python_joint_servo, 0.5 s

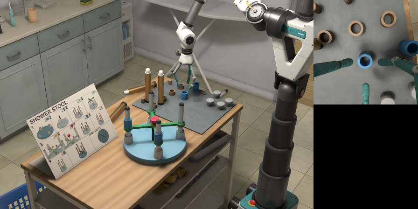R joints 41 116 -107 104 -74 26 10, 84 -603 102, 0 1 -100, -82 58 0, 59, tips 0 -37 199, 31 18 200, -31 18 200. Torso joints 541. Base. Camera 1710 919 1383, -57 -62 -54, -74 68 0
arm.servo_j([0.715, 2.027, -1.872, 1.820, -1.299, 0.455, 0.169])
arm.gripper.move(0.059)
arm.move_thumb(0.000, -0.037, 0.199)
arm.move_index(0.031, 0.018, 0.200)
arm.move_middle(-0.031, 0.018, 0.200)
torso.move(0.541)
base.move(0.000, 0.000, 0.000)

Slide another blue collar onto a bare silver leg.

arm.servo_j([0.712, 1.981, -1.911, 1.785, -1.299, 0.408, 0.172])
